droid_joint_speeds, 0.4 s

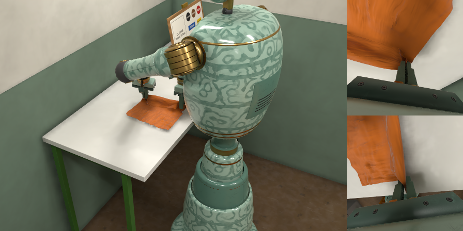R joints 37 26 -73 107 77 -103 90, 309 -58 44, -4 13 -99, 25 -96 -14, 8. L joints 67 9 -98 64 84 -62 -164, 513 3 44, 17 -21 -96, 89 46 6, 3. Torso joints 420. Base. Camera -742 1105 1075, 57 -59 -57, -72 -69 0

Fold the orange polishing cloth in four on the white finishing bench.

[0.00, -0.01, 0.00, 0.00, -0.01, 0.01, 0.00, 0.56, 0.00, 0.00, 0.00, -0.01, -0.02, 0.02, 0.01, 0.90, 0.000, 0.000, 0.000, 0.000]
